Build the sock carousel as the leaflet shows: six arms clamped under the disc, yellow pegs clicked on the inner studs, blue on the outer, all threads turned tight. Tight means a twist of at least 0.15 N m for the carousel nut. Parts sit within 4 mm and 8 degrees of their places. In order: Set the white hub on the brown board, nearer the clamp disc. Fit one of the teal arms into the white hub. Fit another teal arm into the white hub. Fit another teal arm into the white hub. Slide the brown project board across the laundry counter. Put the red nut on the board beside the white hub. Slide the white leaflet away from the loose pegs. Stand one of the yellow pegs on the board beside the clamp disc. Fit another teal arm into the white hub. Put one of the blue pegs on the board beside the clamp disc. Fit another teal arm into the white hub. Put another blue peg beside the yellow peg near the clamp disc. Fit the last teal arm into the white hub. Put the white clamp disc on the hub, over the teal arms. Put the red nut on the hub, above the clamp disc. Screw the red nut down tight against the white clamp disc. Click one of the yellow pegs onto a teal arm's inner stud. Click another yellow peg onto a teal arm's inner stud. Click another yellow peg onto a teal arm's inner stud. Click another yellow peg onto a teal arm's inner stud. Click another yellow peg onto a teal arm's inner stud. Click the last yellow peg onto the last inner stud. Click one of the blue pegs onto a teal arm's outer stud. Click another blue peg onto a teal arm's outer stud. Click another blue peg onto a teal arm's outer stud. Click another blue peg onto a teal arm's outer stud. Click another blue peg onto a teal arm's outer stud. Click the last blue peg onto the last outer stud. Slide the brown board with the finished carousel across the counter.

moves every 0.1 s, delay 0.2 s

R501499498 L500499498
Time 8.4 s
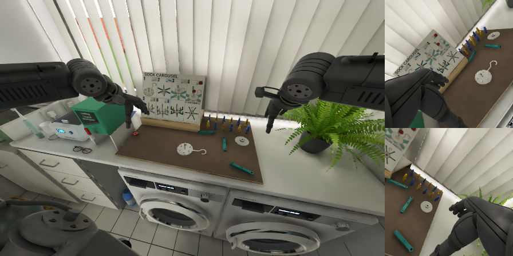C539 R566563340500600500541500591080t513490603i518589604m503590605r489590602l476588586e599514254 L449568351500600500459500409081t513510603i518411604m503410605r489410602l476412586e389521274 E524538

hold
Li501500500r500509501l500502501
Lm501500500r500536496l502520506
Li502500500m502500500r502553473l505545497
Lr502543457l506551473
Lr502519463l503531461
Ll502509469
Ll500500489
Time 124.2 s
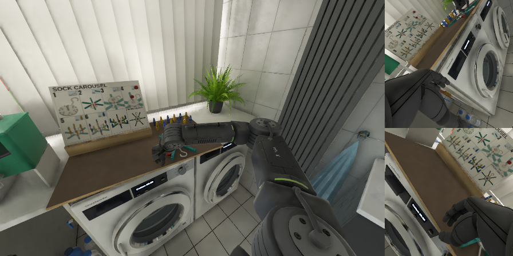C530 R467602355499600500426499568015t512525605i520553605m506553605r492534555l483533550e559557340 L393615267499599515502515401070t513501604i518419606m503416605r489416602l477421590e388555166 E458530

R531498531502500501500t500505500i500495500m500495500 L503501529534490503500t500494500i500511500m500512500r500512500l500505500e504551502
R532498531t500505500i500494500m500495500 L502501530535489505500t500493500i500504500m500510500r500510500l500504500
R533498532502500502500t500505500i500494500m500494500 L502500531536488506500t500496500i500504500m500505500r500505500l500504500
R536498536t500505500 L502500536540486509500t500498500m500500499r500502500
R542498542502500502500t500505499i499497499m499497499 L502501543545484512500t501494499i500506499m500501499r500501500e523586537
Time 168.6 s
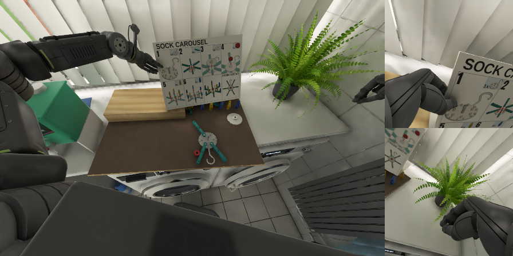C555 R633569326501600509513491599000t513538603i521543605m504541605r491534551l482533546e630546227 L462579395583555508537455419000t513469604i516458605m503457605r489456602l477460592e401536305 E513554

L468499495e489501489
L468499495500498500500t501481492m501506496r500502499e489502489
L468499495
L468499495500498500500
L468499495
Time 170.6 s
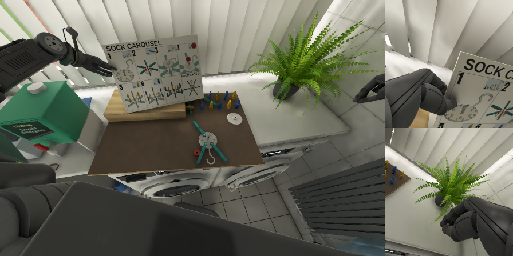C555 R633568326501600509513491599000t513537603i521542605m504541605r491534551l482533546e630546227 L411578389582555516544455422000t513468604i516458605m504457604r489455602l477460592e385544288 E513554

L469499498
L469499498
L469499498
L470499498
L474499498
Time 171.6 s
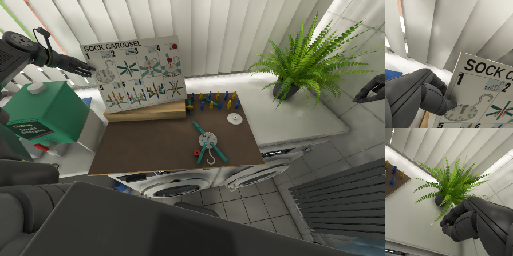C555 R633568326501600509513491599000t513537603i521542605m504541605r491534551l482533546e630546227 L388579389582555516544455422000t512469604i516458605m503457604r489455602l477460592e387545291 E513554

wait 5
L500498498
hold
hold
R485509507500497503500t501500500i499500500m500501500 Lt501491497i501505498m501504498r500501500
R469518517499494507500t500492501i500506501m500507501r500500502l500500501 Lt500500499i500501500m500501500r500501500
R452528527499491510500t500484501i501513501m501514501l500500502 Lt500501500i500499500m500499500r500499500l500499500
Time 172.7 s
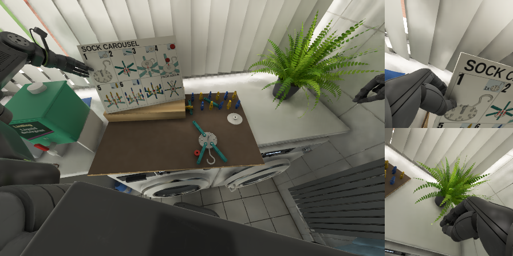C555 R633568326501600509513491599000t513537603i521542605m504541605r491534551l482533546e630546227 L386579388582555516545455422000t512469604i516458605m503457604r490455602l477460592e388545292 E513554

R443534532498489512500t500483501i500512500m501516501l500500503 Lt500501500i499498500m500498500r500498500l500498500
R438537535498488513500i500511499r500500502l500500501e494505540 Lt500501500i499495501m500498500r500497500l500497500e501501502
R436538536498488513500t500495500i499506499l500500501 L499498498t500502500i499495500m500497500r500496500l500497500
R436538536497488513500r500500502l500500501 L492493496t501508500i500486499m500491500r500492500l499489500
R435538536497488514500 L484489493t501513500i501481499m500485501r500487500l500481500
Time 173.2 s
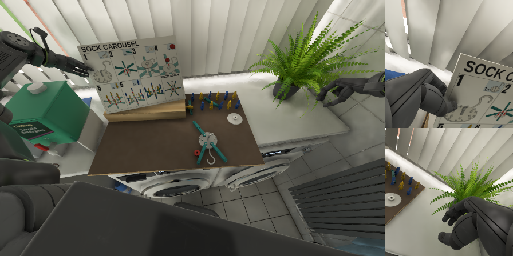C555 R614579337488599506502495600023t513521604i521555606m505557606r492534554l482533549e629548237 L386579389582555516545455423003t511472604i516457605m503455604r490453602l477458592e388545293 E513554

R435539536496488514500t500501500l501500501 L479486486500502502500t501512500i502483499m500485501l500482500
R435539537496489513500 L479485476500505504500t500506500r500491500l500489500
R435539537496489513500t500501501m500499499e469521556 L488487463500511509500t500502500l500493500
R434539537496489513500 L500490454501517514500m500498500
R434539536495489512500 L516493453502525520500
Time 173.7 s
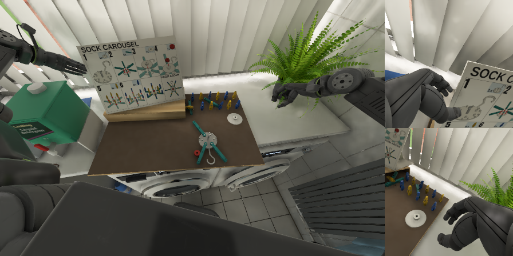C555 R587595352469595496486499599026t513520604i520558605m505559606r492534555l482533550e622554257 L380575385581556514544456422034t512485604i517438605m503438605r490439602l477438592e388544292 E513554

R435539536495489512500 L530494458504532526500
R440539534495490511500 L542495467507537532500
R448539531496492510500 L550496474510540535500
R461535522497494507500 L554496477513540536500
R474531513498497504500 L555498480515539535500
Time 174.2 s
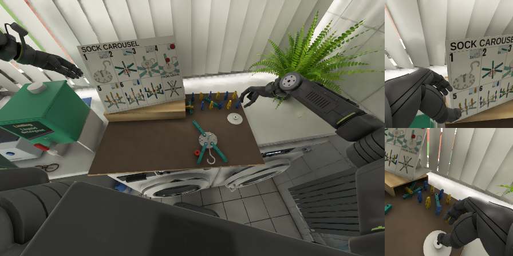C555 R561610367455588483470503595025t513520605i520558605m505558605r492534555l482533550e604565280 L386573368562578492526470408036t512485604i517437605m503436605r490436602l477434592e380545277 E513554

R487520505 L554502491517535531500
R495510501500500501500 L551508504517530526500
L545514519514523520500e508491517
R500501499 L537517528511517514500e511488524
L524514523507510508500e509489519
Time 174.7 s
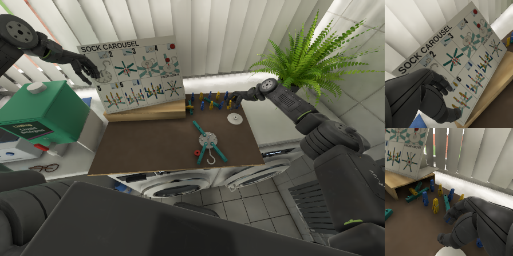C555 R550621373450584477464505593025t513520605i520558605m505558605r492534555l482533550e589572289 L405574363514599491485493401036t512485604i517437605m503436605r490436602l477434592e378547273 E513554

L513507513504505504500
hold
hold
hold
hold
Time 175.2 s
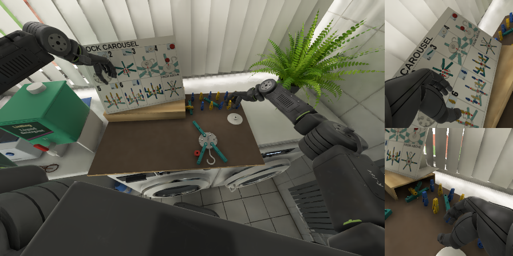C555 R549622373450584477464504593025t513520605i520558605m505558605r492534555l482533550e588572289 L414579371500600500470500404036t512485604i517437605m503436605r490436602l477434592e381544279 E513554

hold
L501500499
R503499498 L502500499
L502499499
hold
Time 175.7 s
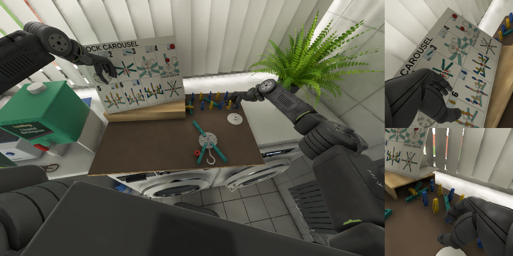C555 R549622373450584477464504593025t513520605i520558605m505558605r492534555l482533550e588572289 L414579371500600500470500404036t512485604i517437605m503436605r490436602l477434592e381544279 E513554

hold
hold
hold
L501475498
R501496498 L501455498
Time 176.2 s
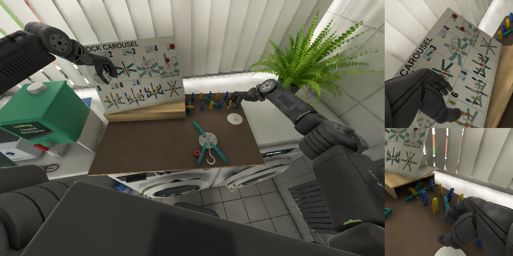C555 R550622373450584477465504593025t513520605i520558605m505558605r492534555l482533550e588572289 L414579371500600500470500404036t512485604i517437605m503436605r490436602l477434592e381543279 E513554

R501478498 L501456498
R501460498e511479501 L502473498
R501462498 L501488498
R500476498
R500490498
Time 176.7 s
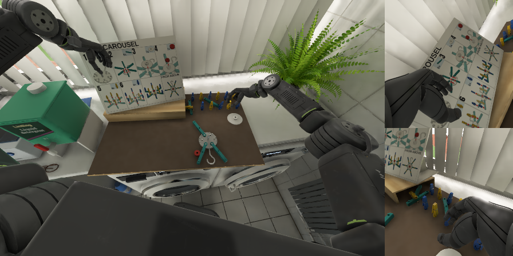C555 R550615373450584477465504593025t513520605i520558605m505558605r492534555l482533550e590570288 L414567371500600500470500404036t512485604i517437605m503436605r490436602l477434592e382541281 E513554

hold
hold
hold
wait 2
R500499497
L501499498
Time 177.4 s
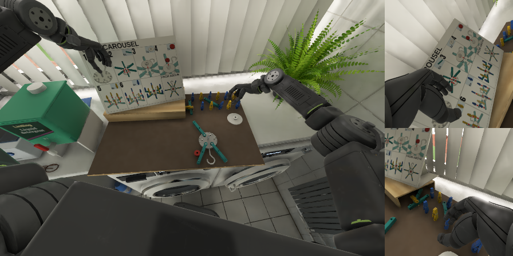C555 R550611373450584477465504593025t513520605i520558605m505558605r492534555l482533550e592566288 L414567371500600500470500404036t512485604i517437605m503436605r490436602l477434592e382541281 E513554

hold
hold
hold
B500500505
B499500519
B498499536
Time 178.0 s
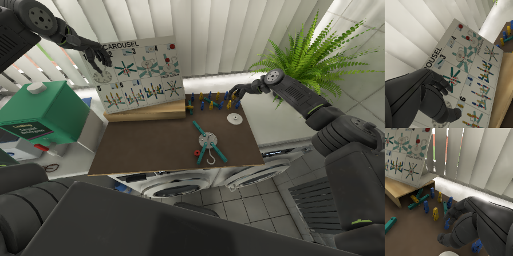C555 R550611373450584477465504593025t513520605i520558605m505558605r492534555l482533550e593566288 L414567371500600500470500404036t512485604i517437605m503436605r490436602l477434592e382541281 E513554

B497498550
B497499557
B497499556
B497499548
B498499533
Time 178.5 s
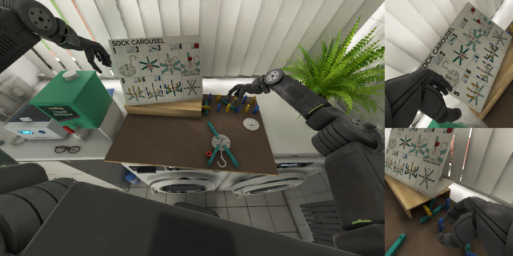C555 R550611373450584477464504593025t513520605i520558605m505558605r492534555l482533550e594566286 L414567371500600500470500404036t512485604i517437605m503436605r490436602l477434592e383541283 E513554

B500500514
hold
hold
hold
hold
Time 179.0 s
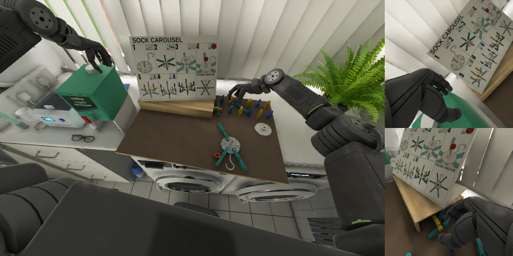C555 R550611373450583477465504593025t513520605i520558605m505558605r492534555l482533550e593566288 L415567371500600500470500404036t512485604i517437605m503436605r490436602l477434592e382541281 E513554

hold
hold
hold
hold
Rt499497500i499504501m500497499
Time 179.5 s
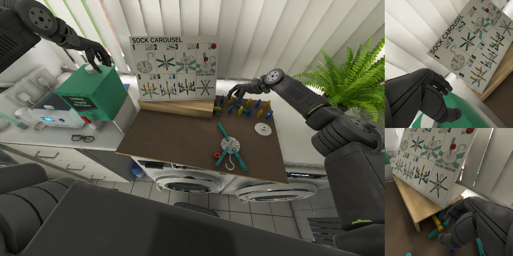C555 R550611373450584477465504593025t513520605i520558605m505558605r492534555l482533550e593566288 L414567371500600500470500404036t512485604i517437605m503436605r490436602l477434592e382541281 E513554

Rt499488501i498515502m499487489
Rt500477501i497523501m499481475
Rt500474499i496524498m500484466
Rt501481497i495515496m501494474
Rm501500485
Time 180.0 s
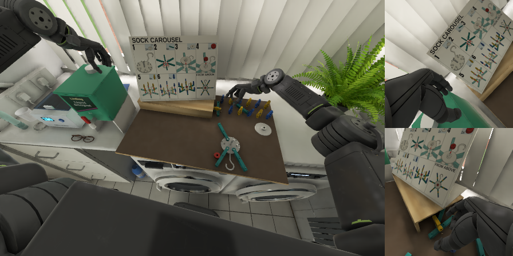C555 R550611373450584477464504593044t512503606i518578607m504541586r492534555l482533550e593566288 L414567371500600500470500404036t512485604i517437605m503436605r490436602l477434592e382541281 E513554

Rt500496499m501499493
Ri499503499m500499496
hold
R499500499500503499500t500503501i499497501
R489503504502515494500t500508501i500490501
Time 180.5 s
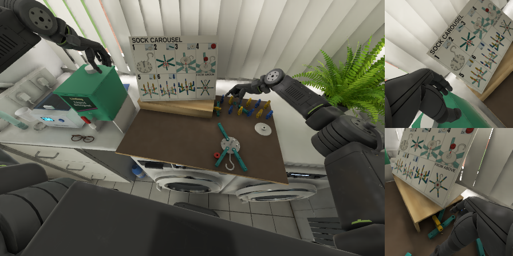C555 R550611373450584477464504593060t513489603i513587605m505537563r492534555l482533550e593566288 L414567371500600500470500404036t512485604i517437605m503436605r490436602l477434592e382541281 E513554

R477506509504529490500t500511501i500488501
R467508511505538487500t500512500i500490499
R462508511505541487500t500511500i500490500e485474514
R465510511504537488500t500512500i500489500e473485517
R470513511504532490500t500513500i500488500e466497518
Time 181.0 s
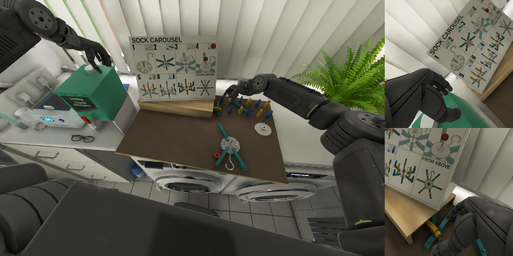C555 R543614377456590494496505600040t513502604i513573605m505537562r492534555l482533550e594562288 L414567371500600500470500404036t512485604i517437605m503436605r490436602l477434592e382541281 E513554

R481511508503522493500t500511500i500490500e471502515
R490507504t500509500i500494500
Rt500500499i500495499
R500500499501502499500t500499500i500499500
Rt500499500i500499500
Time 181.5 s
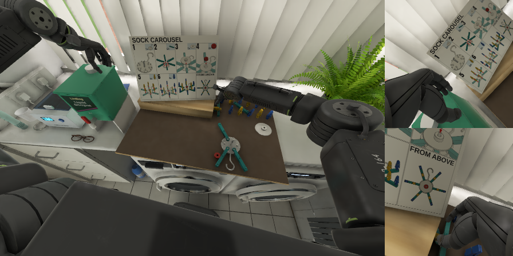C555 R534618381467594510530501595016t513519605i513559606m505537562r492534555l482533550e585558294 L415567371500600500470500404036t512485604i517437605m503436605r490436602l477434592e382541281 E513554

Rt500506499i500495499m500500499r500500499l500500499
Rt500501500i499500500m500500501r500499500l500499500
R501503499t500501500i500499500m500500501
R501513499500500501500t500500501i500503501l500500501
R501521499
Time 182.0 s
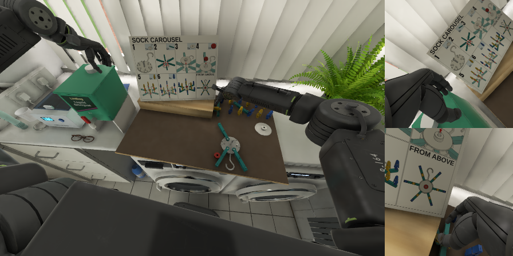C555 R534618381468594511531500595014t513520604i513556605m505537562r492534555l482533550e585558294 L415567371500600500470500404036t512485604i517437605m503436605r490436602l477434592e382541281 E513554

R501526499t500501500i500501500
R501526498
R501525498
R500522498t500505500i500495500
R501516498
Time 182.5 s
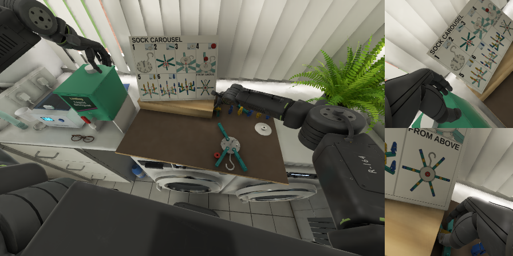C555 R534627381467594510531501595014t513520604i513558605m505537563r492533556l482533551e583563294 L415567371500600500470500404036t512485604i517437605m503436605r490436602l477434592e382541281 E513554

R501510498t500505500i500494500
Rt500504500i501494500
Rt500504500i501494500
R500500499t500504500i501494500
Ri500495500
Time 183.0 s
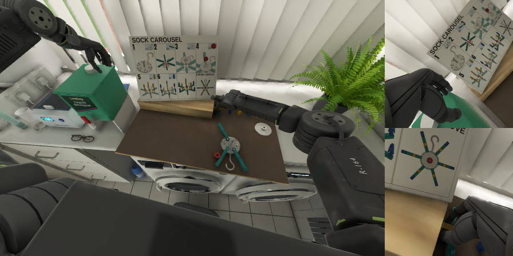C555 R534633381467594511531500595004t513527604i514550606m505537563r492533556l482533551e581567294 L415567371500600500470500404036t512485604i517437605m503436605r490436602l477434592e382541281 E513554

Rt500505499i500495498m500500499l500500499
Rt501510497i502490496m500500497r500500498l500500498
Rt501514495i502487494l501500498
Ri502488495m500500497r500500497l501500498
Rt501515495i502487495m500500497l501500498
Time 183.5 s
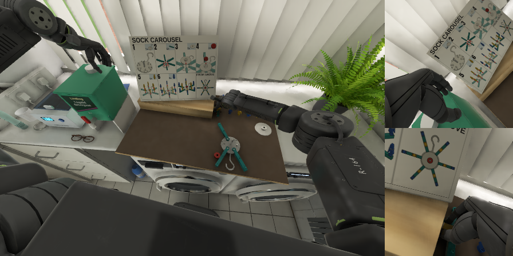C555 R534633381467594511531500595001t513528605i514547606m505537561r492533554l482533549e581568294 L415567371500600500470500404036t512485604i517437605m503436605r490436602l477434592e382541281 E513554

Rt502514495r500500498
Rm500500497r500500498l500500498
hold
R502499498i502486495m500500498r500500498l500500498
R502498498m500500498r500500498
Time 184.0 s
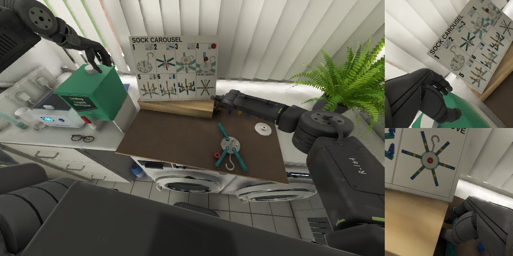C555 R534633381467594511531500595000t513529604i514547606m505537557r492533551l482533546e581568294 L415567371500600500470500404036t512485604i517437605m503436605r490436602l477434592e382541281 E513554

R504497499e499495502
R505496499m500500498r500501498l500501499e500495501
R507495500
R508494500
R510493500
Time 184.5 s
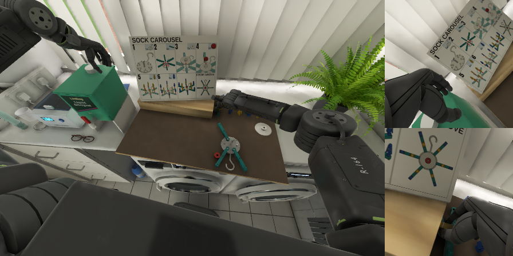C555 R535632381467594510531500595000t513529604i513547606m505537554r492534549l482534544e582567294 L415567371500600500470500404036t512485604i517437605m503436605r490436602l477434592e382541281 E513554

R511493500m500501499r500501499l500501499
R511493500
R510494500
R508492499
R505490499r499501500
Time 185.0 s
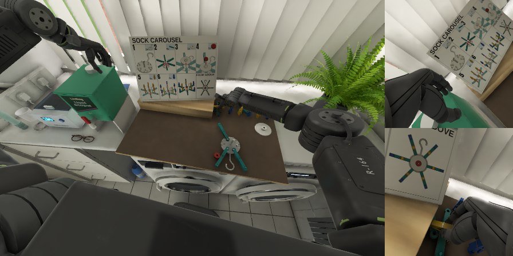C555 R539630382467594511531500595001t513529604i513547606m505538553r492535547l482535543e584565293 L415567371500600500470500404036t512485604i517437605m503436605r490436602l477434592e382541281 E513554

R503485498
R501480498
R501475498
R501473498
R503474494
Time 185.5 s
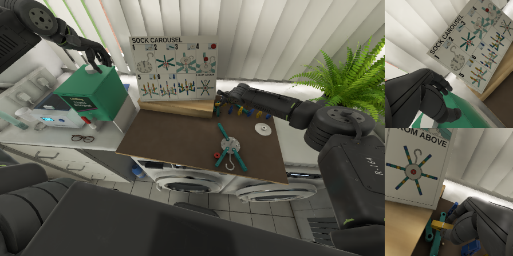C555 R540625382467594511532500595001t513529604i513547606m505538553r491535547l482535543e586563293 L415567371500600500470500404036t512485604i517437605m503436605r490436602l477434592e382541281 E513554

R508478489e513486496
R517487475500499501500e529488484
R527495461501498502500e542492474
R536503447501497503500
R542508438500497504500
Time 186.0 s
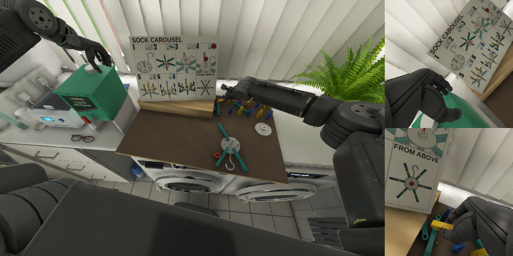C555 R544616377467594511531500595001t513529604i513547606m505538553r491535547l482535543e592557290 L415567371500600500470500404036t512485604i517437605m503436605r490436602l477434592e382541281 E513554

R545511432500496504500
R546512430500496504500
R546513429500496504500e546502434
R546513430500496504500e540499431
R546514430500496504500e534497428
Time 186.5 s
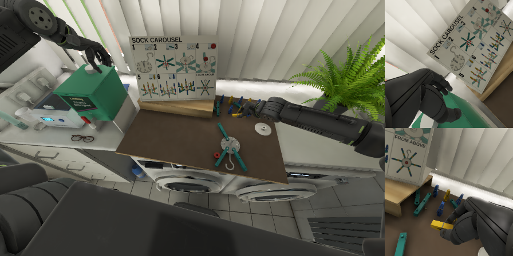C555 R560620353462592511527499596001t513529604i513547606m505538553r491535547l482535543e614558271 L414567371500600500470500404036t512485604i517437605m503436605r490436602l477434592e382541281 E513554

R546514430500496504500e527496427
R546513430500496504500e521493426
R545514430500496504500e515491426
R542516435500496504500
R536518443
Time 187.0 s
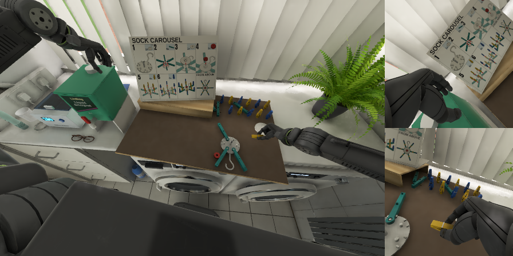C555 R579625325457590510522500598001t513529604i513547606m505538553r491535547l482535543e628557242 L414567371500600500470500404036t512485604i517437605m503436605r490436602l477434592e382541281 E513554

R527520458500498502500
R517521473
R509517486500499501500
hold
R501504497
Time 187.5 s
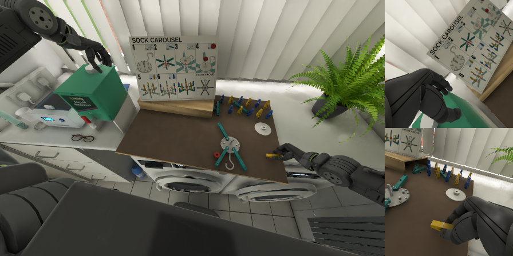C555 R591632307454588509519500598001t513529604i513547606m505538553r491535547l482535543e630555221 L414567372500600500470500404036t512485604i517437605m503436605r490436602l477434592e382541282 E513554

hold
hold
hold
hold
hold
R499500500
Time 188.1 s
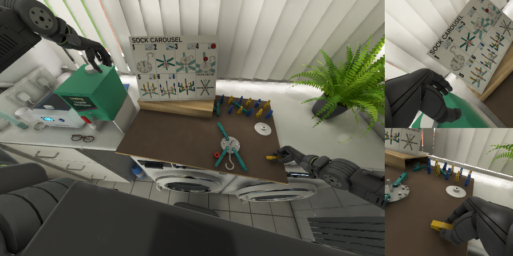C555 R592634306454588509518500598001t513529604i513547606m505538553r491535547l482535543e630555220 L414567372500600500470500404036t512485604i517437605m503436605r490436602l477434592e382541282 E513554

R499500500
R499500500
hold
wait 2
R501500499500504502500
R501501499499509503500
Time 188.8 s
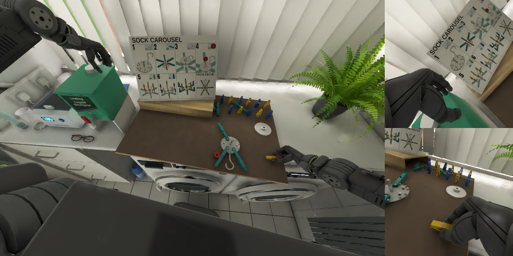C555 R591634306454588509518500598001t513529604i513547606m505538553r491535547l482535543e630555221 L414567372500600500470500404036t512485604i517437605m503436605r490436602l477434592e382541282 E513554

R501503498499509503500
R501504498
R500505499
R500505499
R500504499
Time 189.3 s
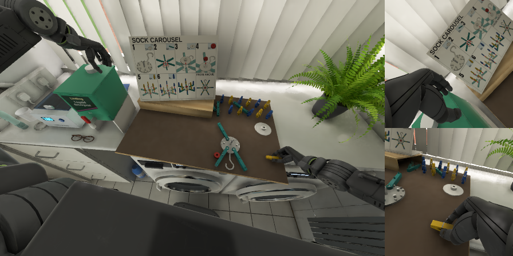C555 R592635306452587511526502596001t513529604i513547606m505538553r491535547l482535543e630556220 L414567372500600500470500404036t512485604i517437605m503436605r490436602l477434592e382541282 E513554

hold
R500501499
hold
hold
hold
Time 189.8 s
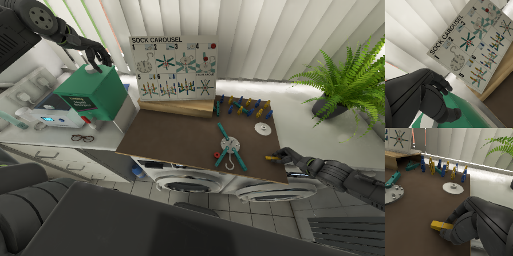C555 R592636306452587512527502596001t513529604i513547606m505538553r491535547l482535543e630556221 L414567372500600500470500404036t512485604i517437605m503436605r490436602l477434592e382541282 E513554

Rt501508498i502491497
Rt500501500i500498500
Rt500499500i500501500
Rt500499500i499501500
Rt500499499i499502499
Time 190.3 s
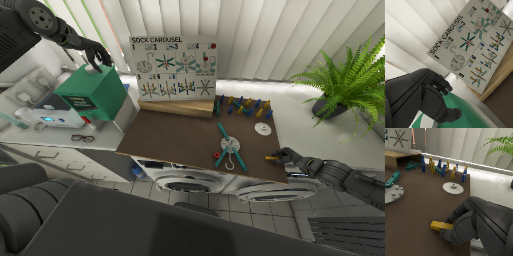C555 R592637306452587512527502596002t513528605i514547606m505538553r491535547l482535543e630557221 L414567372500600500470500404036t512485604i517437605m503436605r490436602l477434592e382541282 E513554

Rt500498500i499503500
Rt500493500i499510499m500499502r500500501l500500501
Rt500492500i499513499m500500504r501498503l501498503
Rt500496500i499512499m500499506r500499505l501498504
Ri500504500m500500504r500499503l500499502
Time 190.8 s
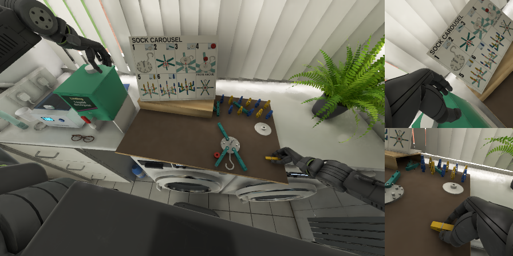C555 R592637306452587512527502596007t512524604i513551606m505538553r491535548l482535543e630557221 L414567372500600500470500404036t512485604i517437605m503436605r490436602l477434592e382541282 E513554

R500496499i500499500m500500505r500500502l500500501
R500487499i500497501m500500504r500500502l500500501
R500477500m500499503
R500469501500499499500i500498500m500500501r500500502l500500501
R502464506499499496500r500500502l500500501
